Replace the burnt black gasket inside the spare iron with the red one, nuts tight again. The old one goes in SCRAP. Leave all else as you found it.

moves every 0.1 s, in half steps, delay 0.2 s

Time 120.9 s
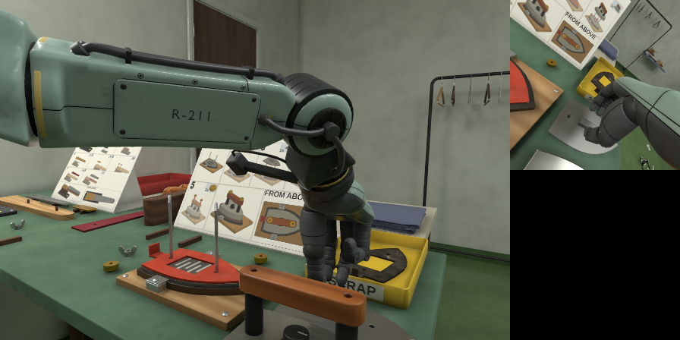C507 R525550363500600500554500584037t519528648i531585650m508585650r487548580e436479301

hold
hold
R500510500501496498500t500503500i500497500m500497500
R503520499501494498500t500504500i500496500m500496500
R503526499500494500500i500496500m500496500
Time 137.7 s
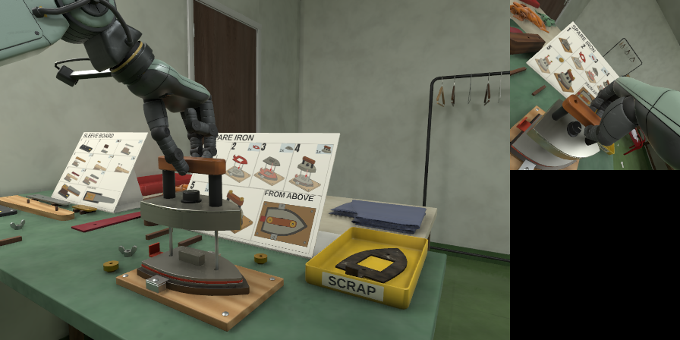C507 R471511388527596508551479583025t520531649i531575650m508576650r486552568e396491290

R498544499
R498544499
R498538499
R498530499
R499520497
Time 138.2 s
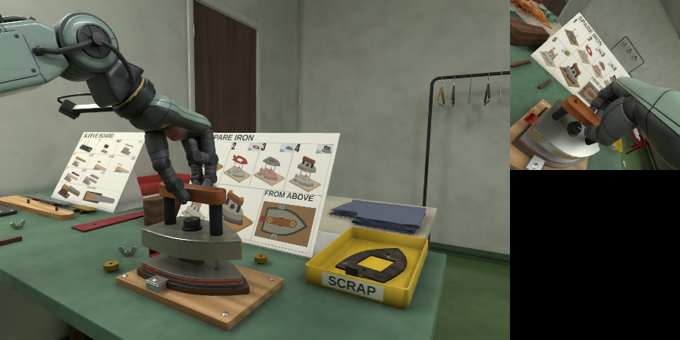C507 R472524388527596508551479583025t520531649i531575650m508576650r486552568e394492287

R499514497
R498506499
R498500499
hold
hold
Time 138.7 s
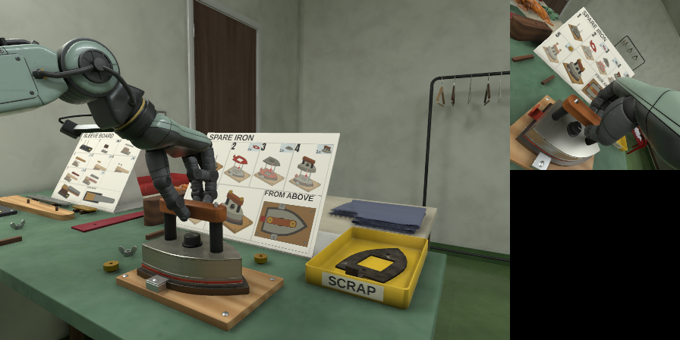C507 R471528388527596508551479583025t520532649i531575650m508576650r486552568e394492287

R499502497t501514497i499495499m499494498
Rt500501500i500499500m500499500
Rt500499500i500501500m500501500
R500500500
Rt500499500i500500499
R500496500t500499500i500501500m500500499
R500480500t500495500i500505500m500505500r500500501
R500460500t500493500i500510500m500511499r500498505
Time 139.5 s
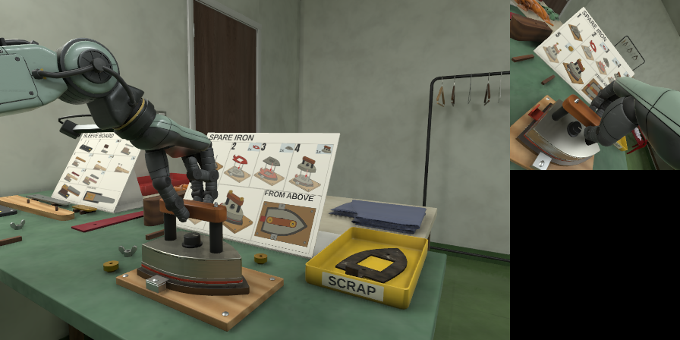C507 R471528388527596508551479583029t519530649i531578650m508578651r486552568e394492287

R505452504499500502500t500491500i500511500m500513500r500499506
R513456510498500505500i500509500r500499506
R527470519497500507500t500497500m500504500r501499506
R541488530499500508500r501498505
R558512542498500510500r501498504
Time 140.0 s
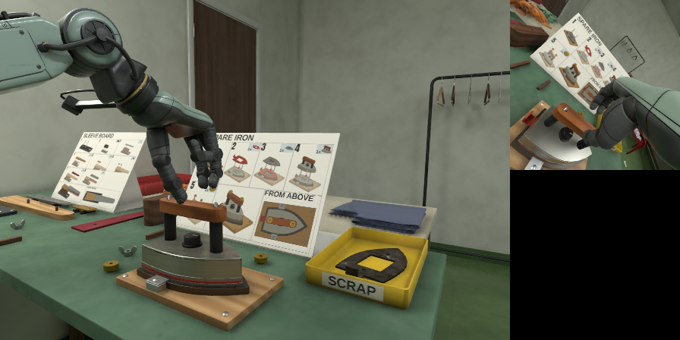C507 R473518389525597508552480583052t519520649i531591650m508592650r486551575e399491292

R569528551497500512500r500499502
R572538555497500512500
R569544551497500512500
R560552543498500510500
R546560534499500508500
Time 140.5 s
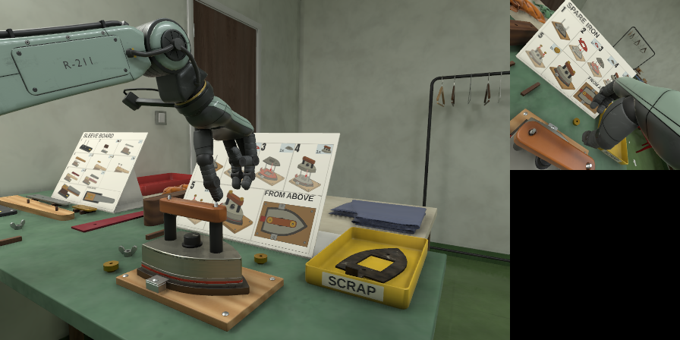C507 R490525402514599504553489584053t519520649i531592650m508592650r487548579e416484310

R533570524499500508500
R520580514498500510500
R510580507499502508500
R504566502499502506500
R500546500500500504500
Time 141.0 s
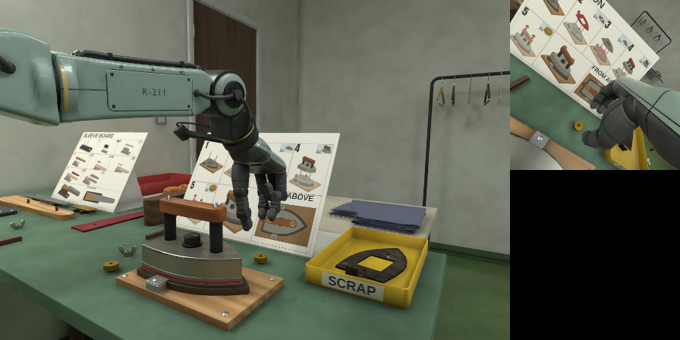C507 R500544409503600500554498584053t519520649i531592650m508592650r487548579e427476320

R500524500
R498508499500500500500
hold
hold
hold
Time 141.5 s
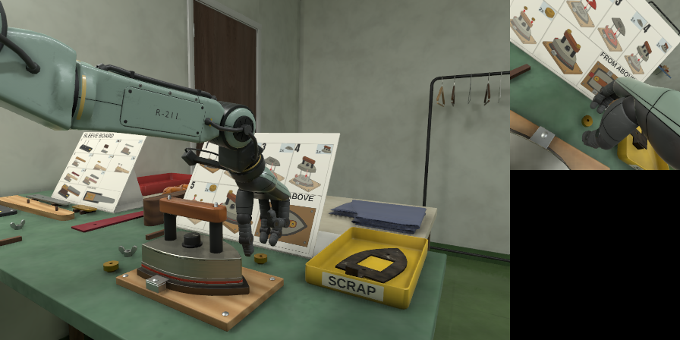C507 R500552409500600500554500584053t519520649i531592650m508592650r487548579e430474322

R503518503t500504500i500497500m500497500
R506532507t500506500i500495500m500495500
R506534507i500495500m500495500
R503530503t500505500i500495500m500495500
R502516501t500504500i500495500m500495500
R500504500t500505500i500495500m500495500
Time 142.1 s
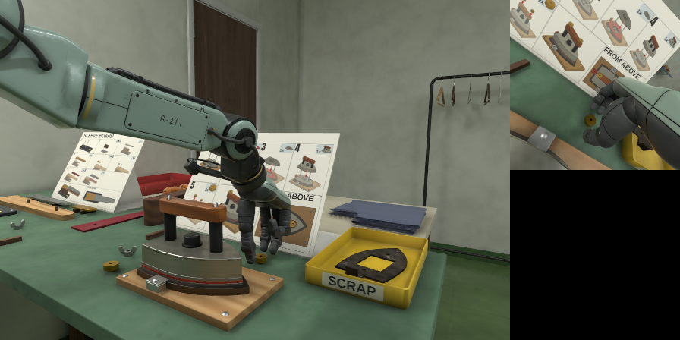C507 R501559411500600500554501584042t519525649i531587650m508587650r487548579e433470325

Rt500505500i500495500m500495500
Rt500506500i500495500m500495500
Rt500506500i500495500m500495500
Rt500507499i500495500m500495500
Rt500508499i500495500m500495500
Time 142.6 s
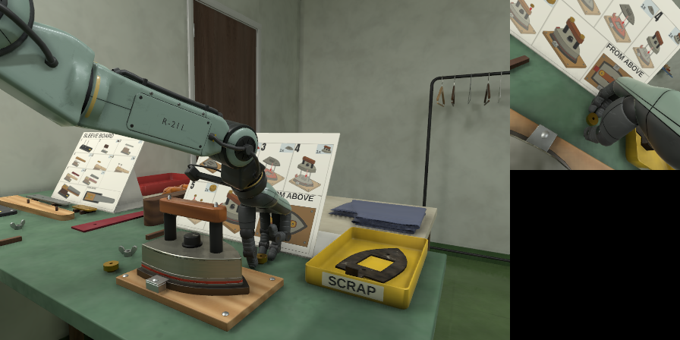C507 R501559411500600500554500584030t519530649i531579650m508579650r487548579e433470326

Ri500494500m500495500
Rt500501500i500499500m500495500
Rt500502500i499498500m500499500
Rt501509497i499496498m500497498r500500499
Rt501516496i499492498m499494497r500500496
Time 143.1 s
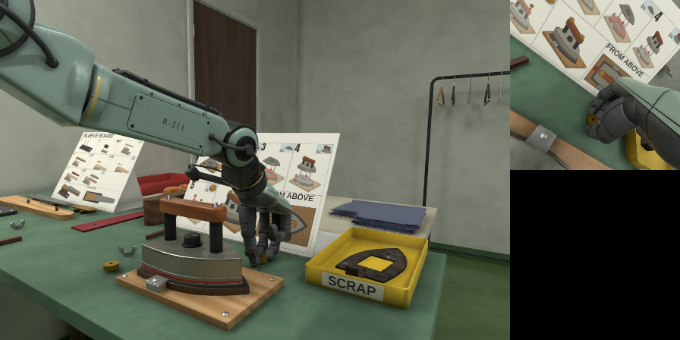C507 R501559411500600500554500584020t519534649i531574650m508573651r487548579e433470326

Rt502521494i498490497m499492496
Ri498490497r500500496
Ri498490496m500491496r500500497
R499500497500498500500r500500497
R497490497500494500500r500501497
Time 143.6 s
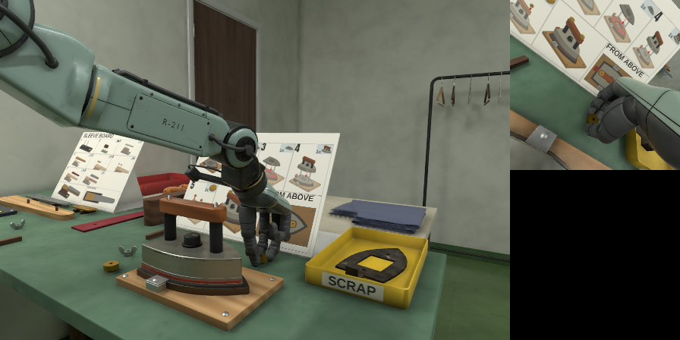C507 R501560411500600500554500584017t519537648i531573650m508572649r487549575e433470326

R497478497500490500500
R494468489500482500500i498490497r500501497
R489460482500474500500
R486456478500468500500r500501497
R485456475499464502500
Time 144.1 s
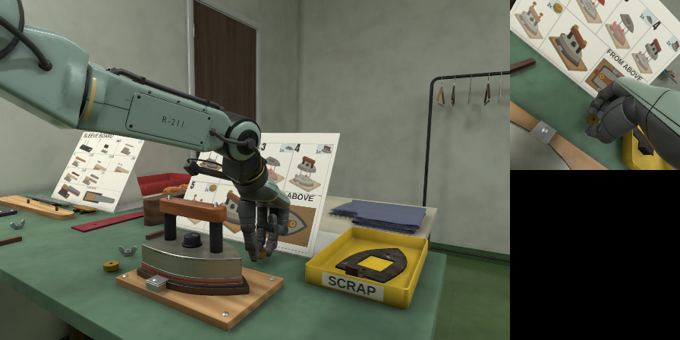C507 R500554409501600500544500590017t519537649i531573650m508572649r487550570e431474321

R484456473501464503500
R483456475501464503500t501519494r500501499
R485458475499464502500
R484458473499464502500
R484458473499466502500
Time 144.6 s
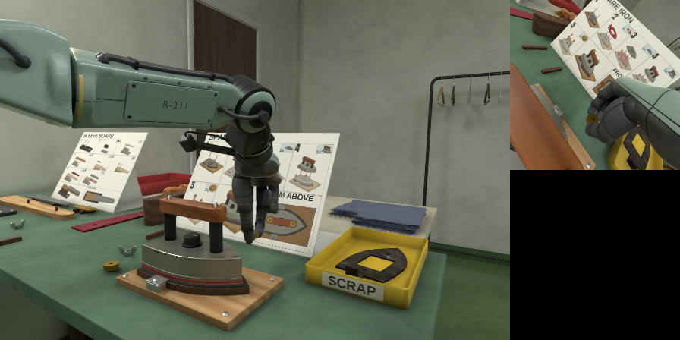C507 R495542402501600501512499599017t519537648i531573650m508572649r487551568e431476315

R484458473499466502500
R484458473499464502500
R484458473497464501500
R482458472497464501500
R482458472499464502500
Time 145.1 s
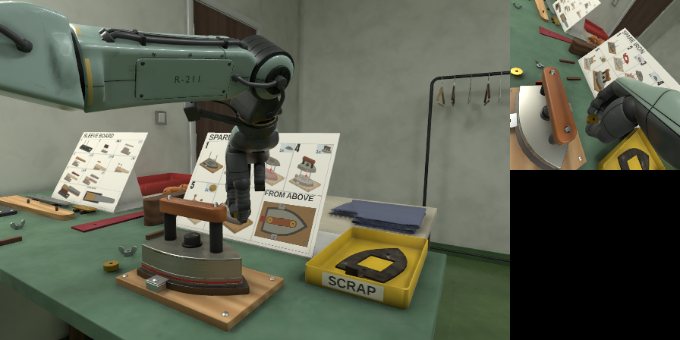C507 R491531394501600501478499598017t519537648i531573650m508572649r487551567e434476313

R483460470499464502500
R483460470499466502500
R481464469497468501500
R480472471497468503500
R485486475498474504500
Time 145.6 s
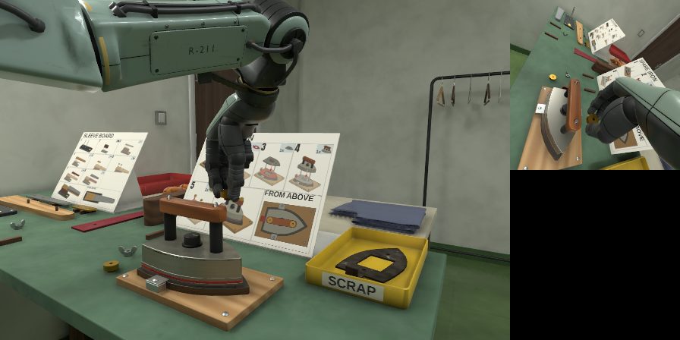C507 R486519386501600501447500585017t519537648i531573650m508572649r487551567e436474313

R489502482499482502500
R492514488497484501500
R496520494497486501500
R498514499
hold
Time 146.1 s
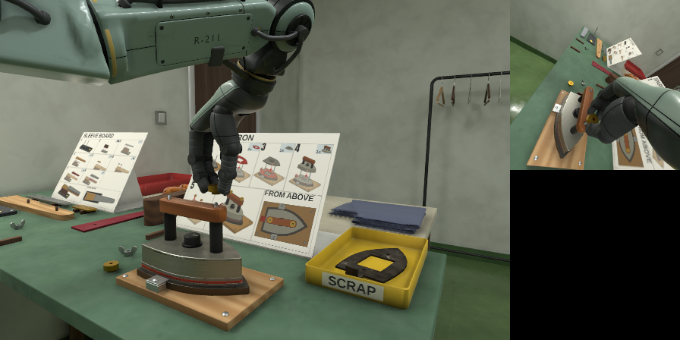C507 R482519381500600500431500572017t519537648i531573650m508572649r487551567e438473314

R500500500
hold
hold
R501502503
R501506503
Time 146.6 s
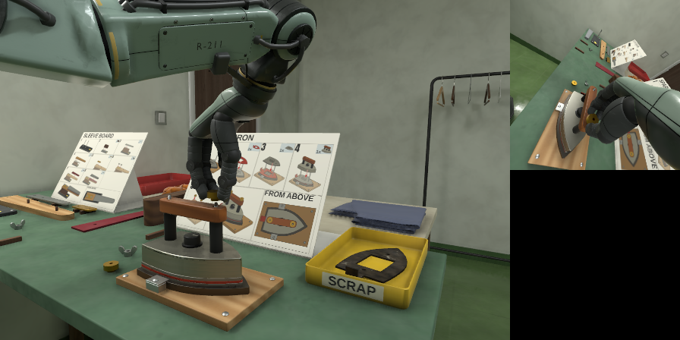C507 R482520381500600500430500571017t519537648i531573650m508572649r487551567e438473314

R499506502
R500506500
R500504500
R500504500500506500500
R500504500500538500500
